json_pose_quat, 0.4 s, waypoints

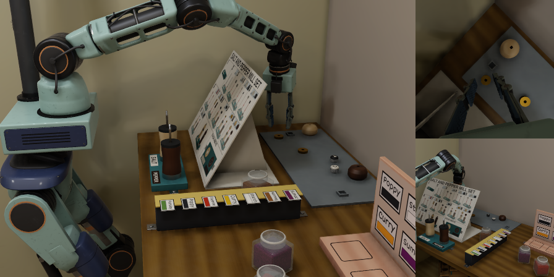R 682 190 67, 10 17 -98, 87 -50 0, 46. Base. Camera 235 -1287 599, 13 92 -36, 99 -14 -1
{"arm": {"position": [0.682, 0.190, 0.067], "rotation": [0.049, -0.861, -0.500, -0.086], "gripper": 0.046}, "base": [0.000, 0.000, 0.000]}

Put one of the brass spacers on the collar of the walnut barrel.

{"arm": {"position": [0.681, 0.188, 0.033], "rotation": [0.048, -0.860, -0.500, -0.088]}}
